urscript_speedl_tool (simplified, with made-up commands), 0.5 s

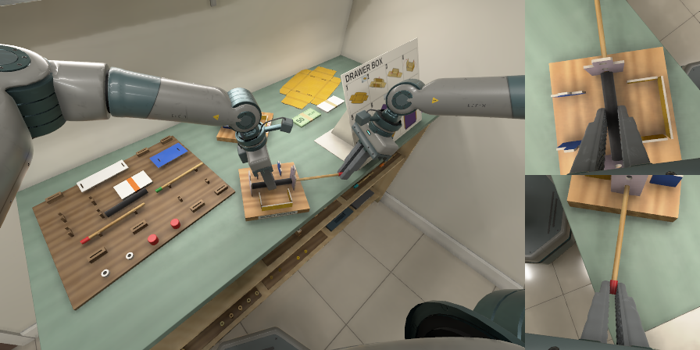R 244 535 467, -31 95 -5, -17 0 99, 9. L 22 531 429, 26 97 5, 18 0 -98, 17. Base. Camera 576, 0 76 65, 100 0 0

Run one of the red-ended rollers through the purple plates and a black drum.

right: speedl(in_tool([0.079, -0.001, 0.025, 0.00, 0.00, 0.00]), a=5)
right: rq_move(254)
left: speedl(in_tool([0.000, 0.000, 0.000, 0.00, 0.00, 0.00]), a=5)
left: rq_move(238)
set_base([0.000, 0.000, 0.000])
